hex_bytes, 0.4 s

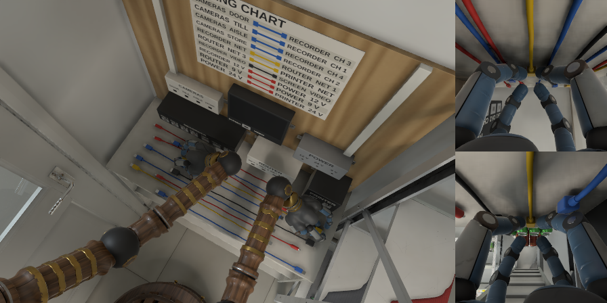R 337 1234 191, 60 72 -33, 79 -49 37, 33, tips 0 -26 179, 27 0 179, 0 27 179, -27 0 179. L -163 1235 463, -61 72 33, 11 49 -86, 25, tips 0 23 177, 22 0 176, 0 -21 176, -20 0 176. Base. Camera 1264, 0 93 37, 100 0 0

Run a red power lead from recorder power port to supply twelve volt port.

7FC8057FF800800800D188007F07FC800800800800800800800800800800800800800800800D2E80084582385D7FA8238007B181B7A880081D800800800
